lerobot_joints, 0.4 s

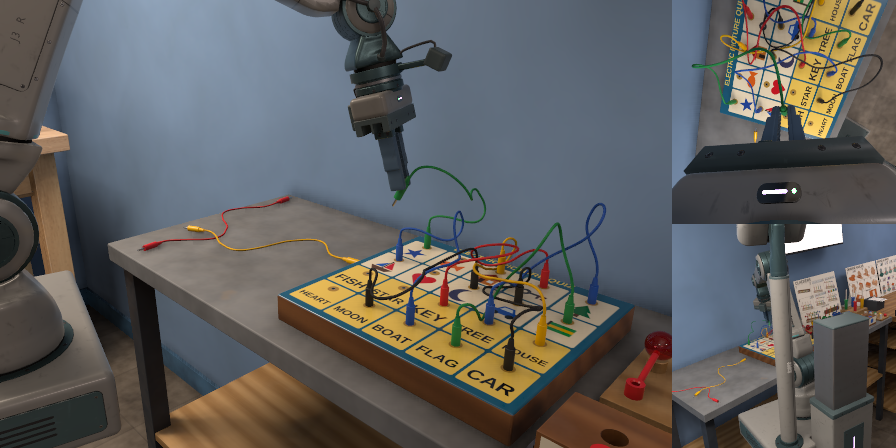R joints -9 19 -27 98 -1 54 39, 562 -151 1010, 15 -20 -97, -82 -57 0, 10. Torso joints 437. Base. Camera 96 -759 1222, 48 81 -34, 86 -51 0
{"j1.pos": -9.3, "j2.pos": 18.7, "j3.pos": -27.5, "j4.pos": 97.9, "j5.pos": -0.6, "j6.pos": 53.8, "j7.pos": 39.4, "grip.pos": 9, "t1.pos": 437.1, "forward.pos": 0.0, "left.pos": 0.0, "turn_left.pos": 0.0}

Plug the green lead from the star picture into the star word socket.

{"j1.pos": -21.5, "j2.pos": 20.6, "j3.pos": -38.3, "j4.pos": 113.6, "j5.pos": -18.1, "j6.pos": 28.4, "j7.pos": 58.4, "grip.pos": 0, "t1.pos": 437.0, "forward.pos": 0.0, "left.pos": 0.0, "turn_left.pos": 0.0}
